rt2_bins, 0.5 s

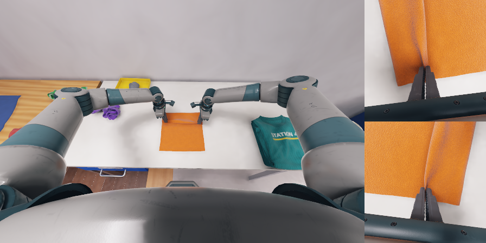R 593 -122 829, 0 11 -99, 100 -1 0, 4. L 607 120 828, 0 -10 -99, -100 1 0, 4. Base. Head 0 57. Camera 127 0 1567, 54 0 -84, 0 -100 0

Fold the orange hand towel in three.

0 127 128 128 128 128 128 255 128 128 127 128 128 128 255 128 128 128 128 128
